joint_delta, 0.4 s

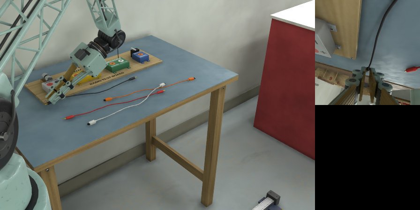R joints -40 67 82 32 85 12, 433 569 50, -85 -2 -52, 9 -99 -11, 9. Torso joints 222. Camera -51 -632 783, 55 65 -53, 77 -64 0

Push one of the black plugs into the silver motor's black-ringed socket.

R480430542470409390491
